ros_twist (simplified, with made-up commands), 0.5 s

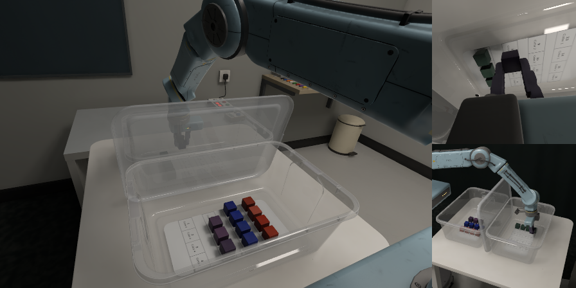R 747 138 69, 17 0 -99, -1 -100 0, 25. Base. Camera 100 298 441, 79 -37 -49, -39 -92 6

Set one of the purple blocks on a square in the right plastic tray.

twist: {linear: {x: 0.000, y: 0.000, z: -0.046}, angular: {x: 0.02, y: 0.00, z: 0.02}}
gripper: {position: 0.000}
cmd_vel: {linear: {x: 0.000, y: 0.000}, angular: {z: 0.000}}
